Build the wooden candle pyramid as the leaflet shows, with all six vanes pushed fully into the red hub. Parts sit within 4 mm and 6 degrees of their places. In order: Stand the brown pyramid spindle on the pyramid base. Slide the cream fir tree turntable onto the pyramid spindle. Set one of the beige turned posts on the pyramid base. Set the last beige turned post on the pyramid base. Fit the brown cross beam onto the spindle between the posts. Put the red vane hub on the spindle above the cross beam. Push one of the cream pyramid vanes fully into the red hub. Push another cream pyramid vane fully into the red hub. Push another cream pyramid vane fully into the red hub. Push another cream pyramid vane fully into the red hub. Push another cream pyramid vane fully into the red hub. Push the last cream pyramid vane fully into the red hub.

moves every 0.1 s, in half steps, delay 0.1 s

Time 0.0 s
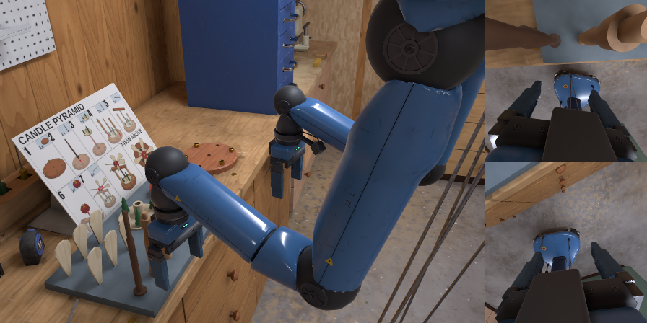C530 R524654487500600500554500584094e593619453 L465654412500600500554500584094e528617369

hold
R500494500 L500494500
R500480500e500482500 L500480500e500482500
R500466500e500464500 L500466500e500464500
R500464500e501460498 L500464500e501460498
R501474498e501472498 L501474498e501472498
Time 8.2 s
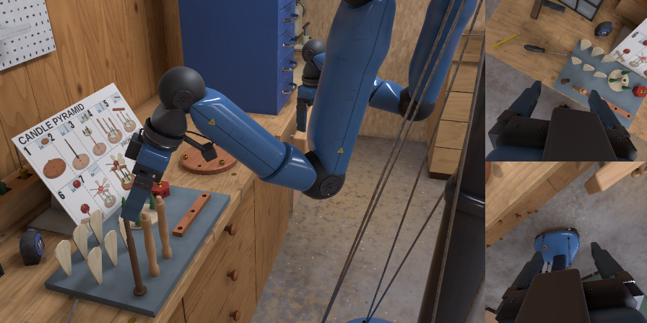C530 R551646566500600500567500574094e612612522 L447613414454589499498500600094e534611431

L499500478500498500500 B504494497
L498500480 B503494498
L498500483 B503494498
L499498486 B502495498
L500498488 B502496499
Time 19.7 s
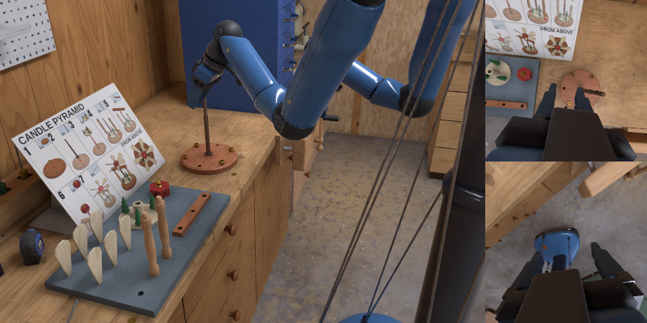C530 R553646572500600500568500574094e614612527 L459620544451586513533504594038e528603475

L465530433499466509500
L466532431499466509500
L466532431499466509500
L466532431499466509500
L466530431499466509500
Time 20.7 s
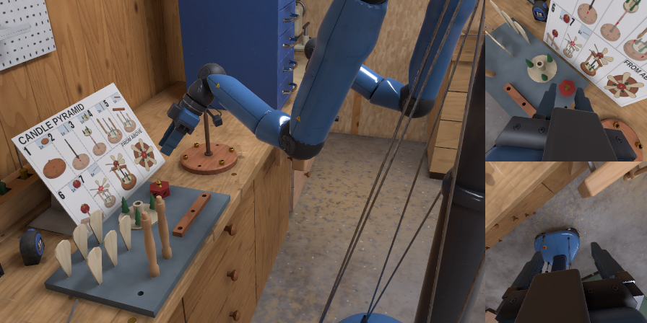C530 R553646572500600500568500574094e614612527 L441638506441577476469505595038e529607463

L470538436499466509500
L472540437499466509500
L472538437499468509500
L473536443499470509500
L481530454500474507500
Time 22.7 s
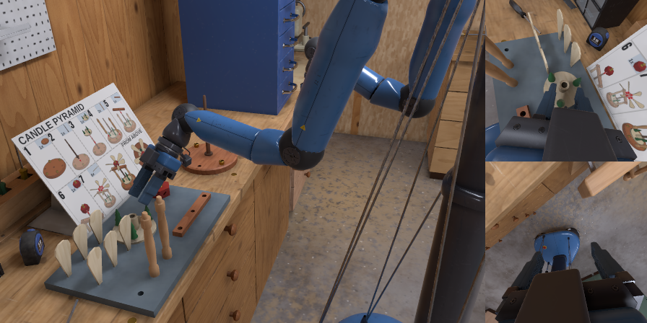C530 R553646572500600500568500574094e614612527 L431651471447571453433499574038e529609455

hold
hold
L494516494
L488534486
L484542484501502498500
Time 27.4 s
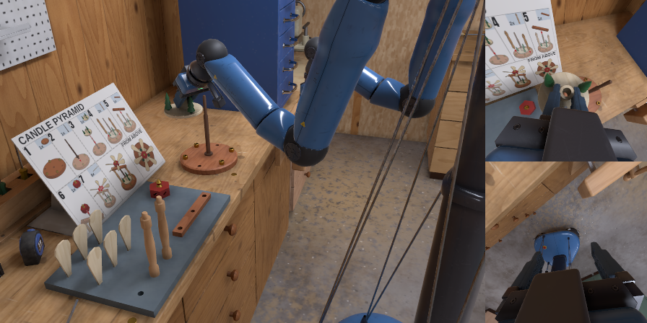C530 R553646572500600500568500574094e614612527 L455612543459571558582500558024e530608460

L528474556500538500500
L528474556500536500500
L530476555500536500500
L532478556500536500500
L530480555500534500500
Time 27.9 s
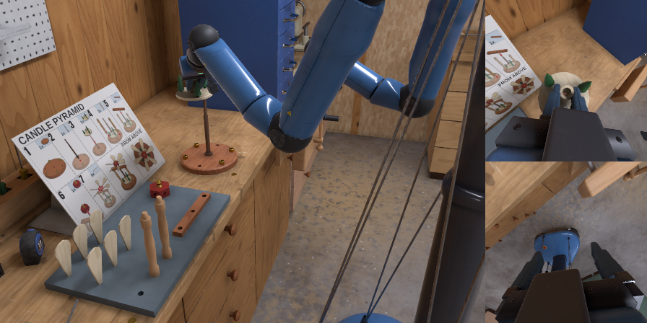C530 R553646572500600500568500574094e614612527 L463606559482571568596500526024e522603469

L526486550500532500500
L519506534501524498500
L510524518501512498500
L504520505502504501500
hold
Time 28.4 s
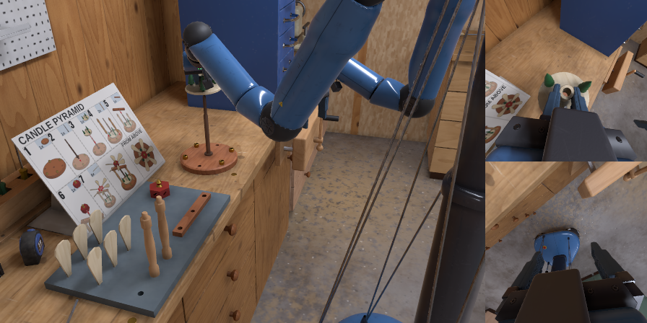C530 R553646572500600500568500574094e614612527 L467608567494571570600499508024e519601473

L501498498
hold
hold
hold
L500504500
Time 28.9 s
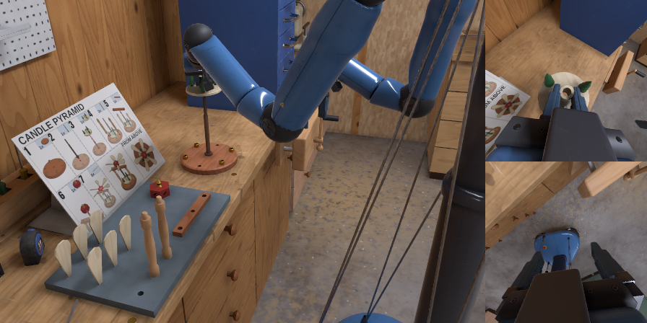C530 R553646572500600500568500574094e614612527 L467608567494571571600500508024e520601473

L500510500
L500512500
L500512500
L501516498
L501520498
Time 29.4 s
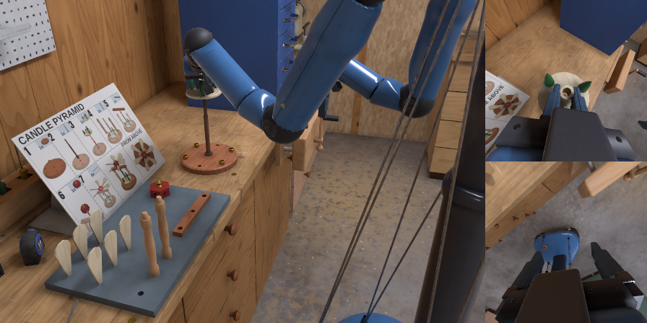C530 R553646572500600500568500574094e614612527 L467611567494571571600500508024e521602472

L500524500
L500534500
L501554498
L501572498
L500582500
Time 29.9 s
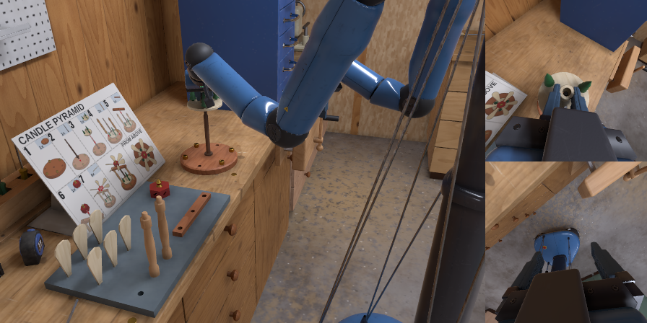C530 R553646572500600500568500574094e614612527 L467624567494571571600500508024e523604469

L500584500
L501584498
L501586498
L501586498
L501582498
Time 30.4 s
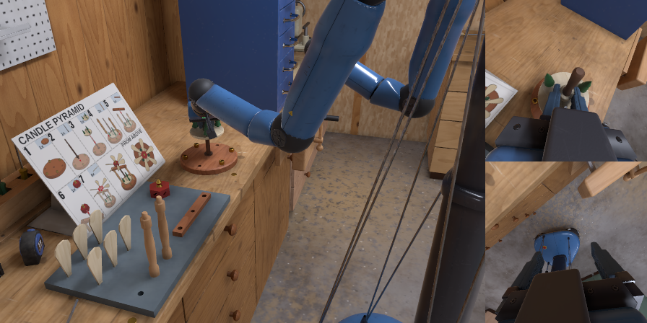C530 R553646572500600500568500574094e614612527 L467646567494571571600500508024e525605467

L501568498
L500552500
L500536500
L501524498
L501510498
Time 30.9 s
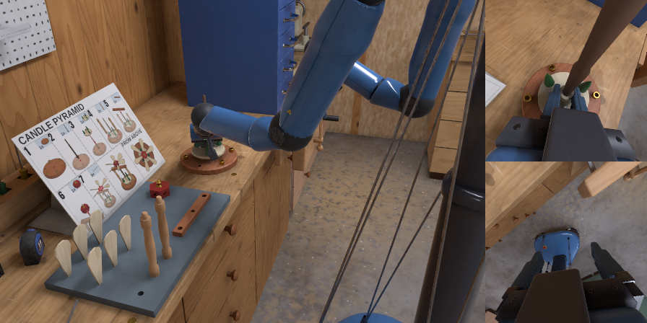C530 R553646572500600500568500574094e614612527 L467662567494571571600500509024e524604468

hold
hold
L500502500498500499514
hold
hold
hold
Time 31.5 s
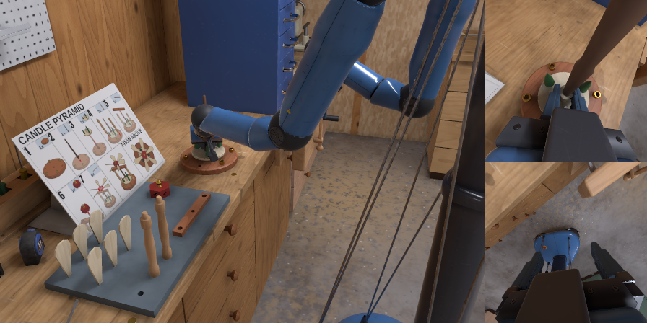C530 R553646572500600500568500574094e614612527 L467662567494571570600499509034e524604469

L500498500
hold
L502488489
L503470472
L502454453
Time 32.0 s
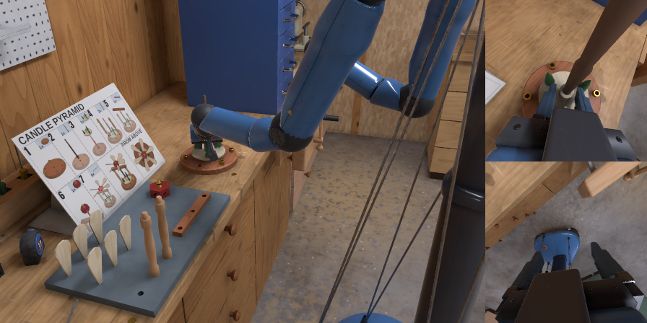C530 R553646572500600500568500574094e614612527 L467659564494571570600499509038e526605466

L503440437500498500500
L500440421498490499500
L494454411494480494500
L489466408493472491500
L485472408492468493500
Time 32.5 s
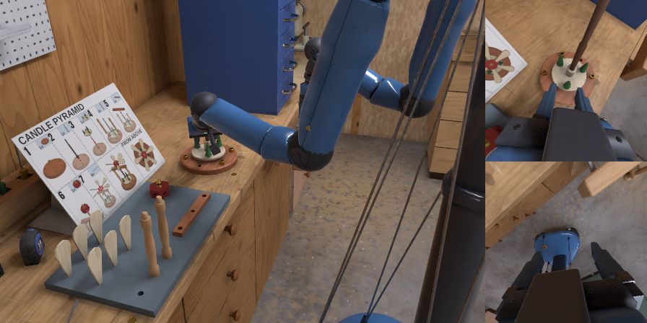C530 R553646572500600500568500574094e614612527 L466646542487574567597497522038e535610453

L483474407491468492500
L483476407492466490500
L484476405492466490500
L486476406491466492500
L486476406491466492500
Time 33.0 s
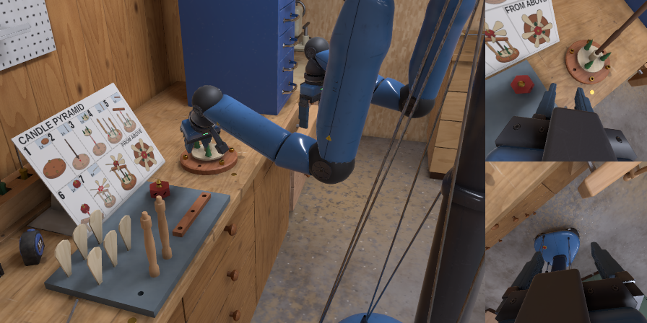C530 R553646572500600500568500574094e614612527 L462639517474580554585493552038e544612445

L486476406491466492500
L486476406491466492500
L487476404489466491500
L485476403489466491500
L485476403491466492500
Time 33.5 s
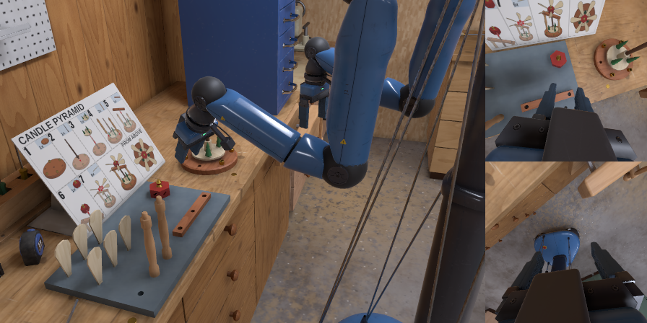C530 R553646572500600500568500574094e614612527 L460633493466585539567492574038e548612442

L487478404491466492500
L487480404491466492500
L486482401491466492500
L487486400491466492500
L487490400492466490500
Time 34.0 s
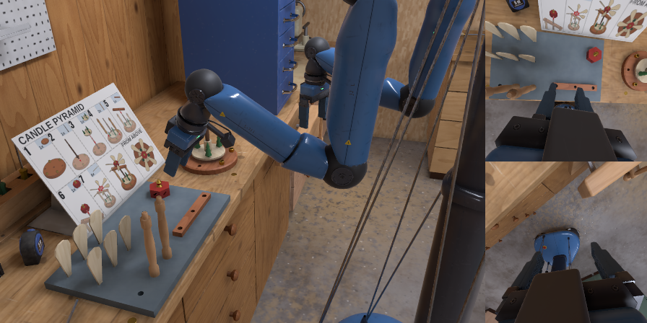C530 R553646572500600500568500574094e614612527 L457627467463590521540495592038e547612441

L487494400489466491500
L489496412491470492500
L491498432492476493500
L494498455495484497500
L499500481
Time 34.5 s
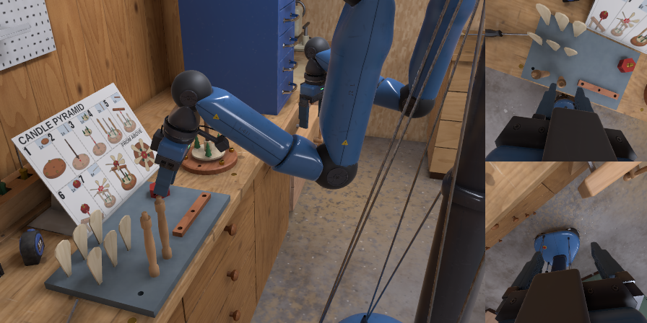C530 R553646572500600500568500574094e614612527 L454626443466594505513499599038e542612441

L500500496498498499500
hold
hold
L492518502500500500507
L485538503
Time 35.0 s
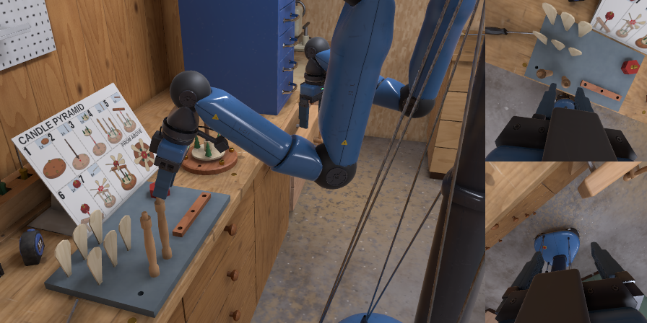C530 R553646572500600500568500574094e614612527 L453627443466594504512500599038e542612441

L483546502
L483546502
L485544503499500502500
L487538502
L493522500
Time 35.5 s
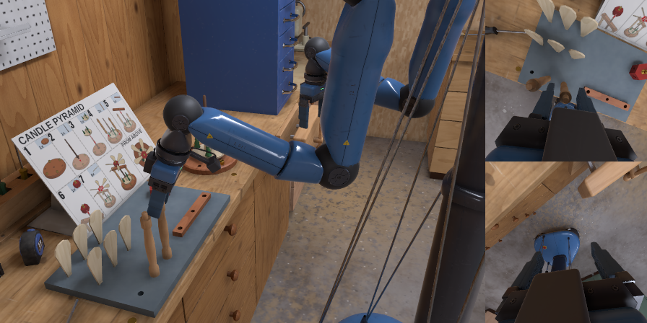C530 R553646572500600500568500574094e614612527 L449639443466594504512500599045e543612441

hold
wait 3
L500500500500500500460
L500500500500500500460
L500500500500500500460
hold
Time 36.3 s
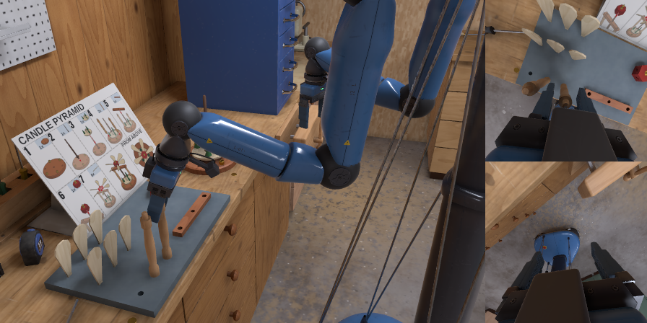C530 R553646572500600500568500574094e614612527 L448640443466594504512500599043e544612441

L500498500500500500460
L500498500500500500472
hold
hold
L500496500
L500476500
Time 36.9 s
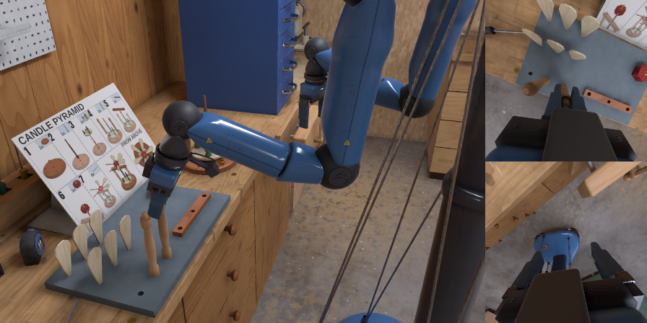C530 R553646572500600500568500574094e614612527 L448640443466594504512500599021e544612441

L502452504
L509440519
L519440539
L529452566500504500500
L539466588
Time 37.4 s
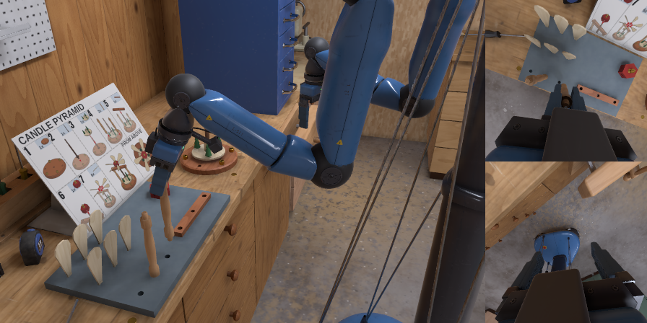C530 R553646572500600500568500574094e614612527 L452626452465594504513501599021e541612442

L544474598503504499500
L545476601503506499500
L541476600503506502500
L538478601504506505500
L534484604504506505500
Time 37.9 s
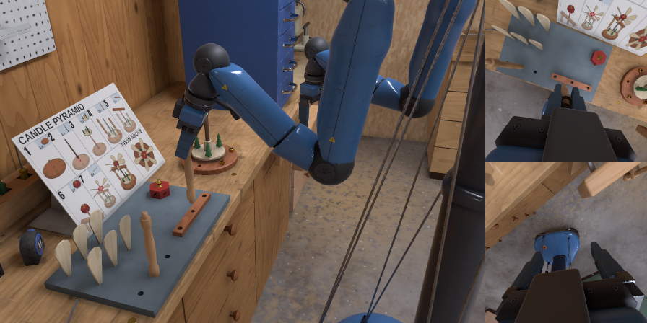C530 R553646572500600500568500574094e614612527 L463619479464593507517500599021e542612445

L529488608504506505500
L526492610503506502500
L521494610
L519496611503504499500
L519498611501506498500
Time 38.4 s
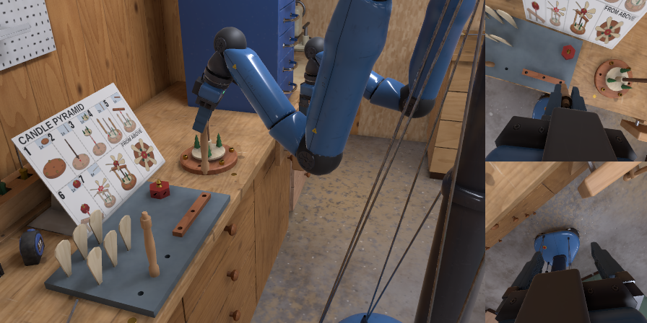C530 R553646572500600500568500574094e614612527 L470617509462592510521498598021e536610456

L520498609499506497500
L520498609499504497500
L520500609498504496500
L520498609498504496500
L520498609499504497500
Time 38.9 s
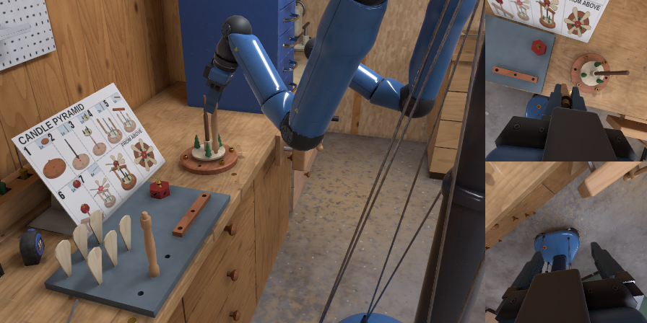C530 R553646572500600500568500574094e614612527 L475617539465593509525500597021e530604475

L519498611501506498500
L517498610500506500500
L515500609502504501500
L506508608502504501500
L494518605502506501500
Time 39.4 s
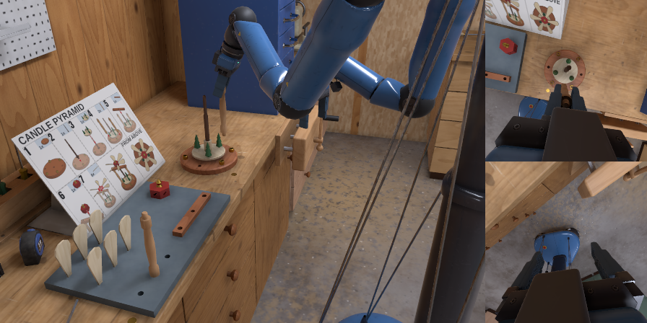C530 R553646572500600500568500574094e614612527 L479617566466593510528500596021e528595490

L471536589503506499500
L455552569503506499500
L462556540
L479548516
L492528502
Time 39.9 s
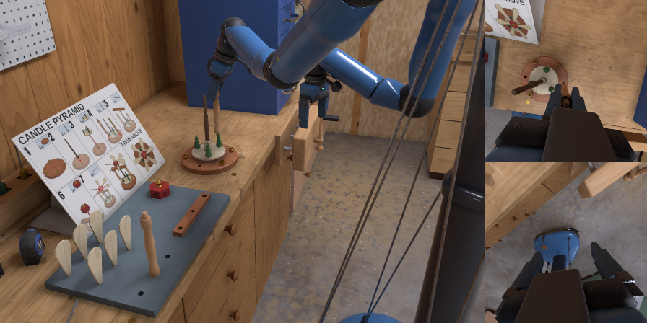C530 R553646572500600500568500574094e614612527 L471629585466594511532500595021e523581504

L498510499
hold
hold
hold
L498504499
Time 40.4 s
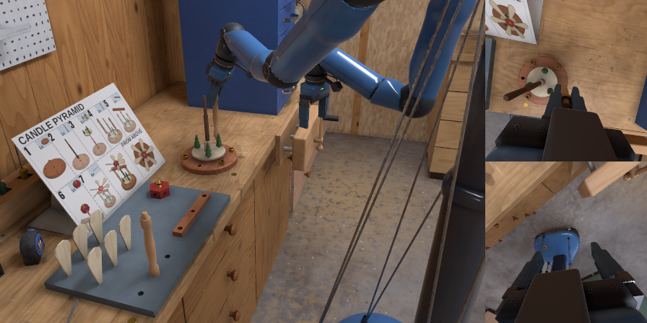C530 R553646572500600500568500574094e614612527 L471631585466593512532500595021e522580505

L498508499
L499510497498500499500
L499510497
L500510500
L500510500
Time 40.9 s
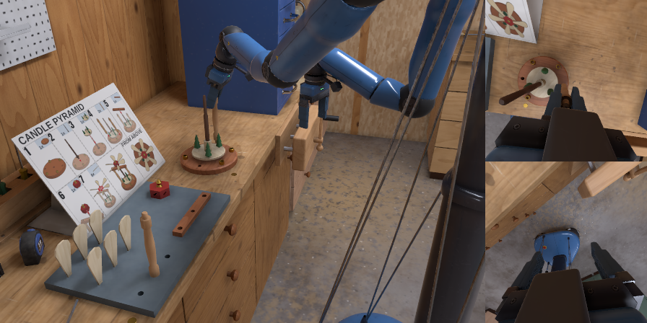C530 R553646572500600500568500574094e614612527 L470634584467594511532500595021e522580505

L500510500
L500510500
L500510500
L501510498
L501510498
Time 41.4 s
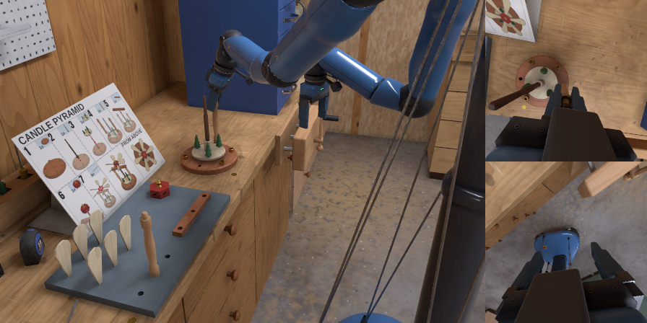C530 R553646572500600500568500574094e614612527 L470637585467594511532500595021e522580505

L500510500
L500510500
L500510500
L500508500
hold
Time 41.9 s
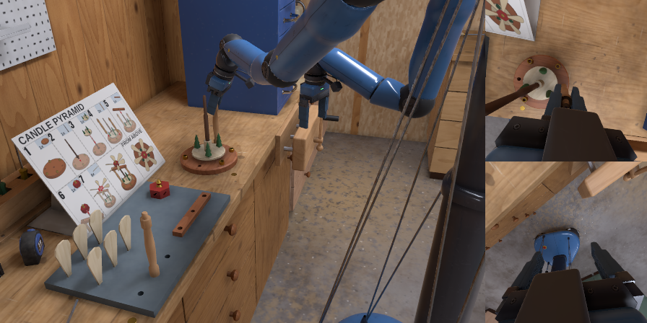C530 R553646572500600500568500574094e614612527 L470640585467594511532500595021e522580505

hold
hold
L499500502
hold
hold
hold
